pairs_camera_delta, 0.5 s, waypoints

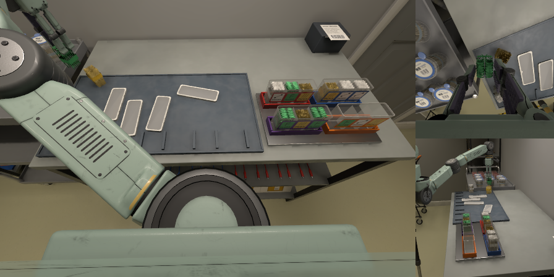R -454 -288 490, -2 48 88, 94 31 -15, 38. Base. Head -1 60. Camera 434, 0 -50 -87

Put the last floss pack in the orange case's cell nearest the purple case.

position x=+105 y=+6 z=-41 rotation rx=-1.0 ry=+0.2 rz=-2.0 grip=-2 | base forward=+0 left=+0 turn_left=+0.0
